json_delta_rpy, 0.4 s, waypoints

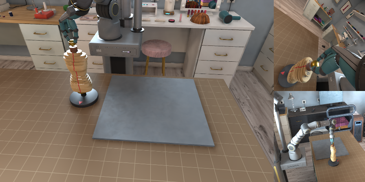R 483 -49 287, 0 0 -100, -43 -90 0, 13, tips 14 22 104, 13 58 105, 6 37 53. Base. Camera 1105 236 549, -79 -5 -62, -7 100 1

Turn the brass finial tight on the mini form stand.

{"arm": {"position": {"x": 0.0, "y": 0.0, "z": 20.0}, "rotation": {"roll": 0.9, "pitch": -0.5, "yaw": 35.6}, "grip": 0.32, "thumb": {"thumb_x": -1.0, "thumb_y": -9.0, "thumb_z": 0.0}, "index": {"index_x": 0.1, "index_y": 8.1, "index_z": -0.1}, "middle": {"middle_x": 0.0, "middle_y": 0.0, "middle_z": 5.0}}, "base": {"forward": 0.0, "left": -0.3, "turn_left": 0.0}}
